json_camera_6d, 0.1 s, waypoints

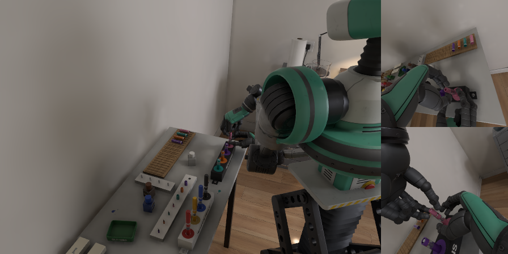R 187 58 1336, -95 5 30, 23 -53 82, 26, tips 15 26 124, 24 67 125, 6 67 125, -10 40 66, -21 39 59. L 182 23 1314, 0 85 53, 100 -4 6, 20, tips 15 -29 124, 23 -65 126, 6 -64 125, -10 -40 66, -22 -39 60. Base. Camera 840, 0 -84 -54
{"right": {"position": [0.187, 0.058, 1.336], "rotation": [-0.203, -0.847, -0.492, 0.226, -0.529, 0.818], "gripper": 0.026, "thumb": [0.015, 0.026, 0.124], "index": [0.024, 0.067, 0.125], "middle": [0.006, 0.067, 0.125], "ring": [-0.010, 0.040, 0.066], "little": [-0.021, 0.039, 0.059]}, "left": {"position": [0.182, 0.023, 1.314], "rotation": [-0.069, -0.533, 0.843, 0.998, -0.039, 0.057], "gripper": 0.020, "thumb": [0.015, -0.029, 0.124], "index": [0.023, -0.065, 0.126], "middle": [0.006, -0.064, 0.125], "ring": [-0.010, -0.040, 0.066], "little": [-0.022, -0.039, 0.060]}, "base": [0.000, 0.000, 0.000]}

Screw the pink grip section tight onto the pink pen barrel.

{"right": {"position": [0.184, 0.058, 1.336], "rotation": [-0.202, -0.847, -0.492, 0.222, -0.529, 0.819], "gripper": 0.026, "thumb": [0.015, 0.025, 0.124], "index": [0.024, 0.067, 0.125], "middle": [0.006, 0.067, 0.125], "ring": [-0.010, 0.040, 0.066], "little": [-0.022, 0.039, 0.059]}, "left": {"position": [0.181, 0.025, 1.315], "rotation": [-0.069, -0.533, 0.844, 0.998, -0.039, 0.057], "gripper": 0.020, "thumb": [0.015, -0.030, 0.124], "index": [0.023, -0.064, 0.126], "middle": [0.006, -0.064, 0.125], "ring": [-0.010, -0.040, 0.065], "little": [-0.021, -0.039, 0.060]}, "base": [0.000, 0.000, 0.000]}
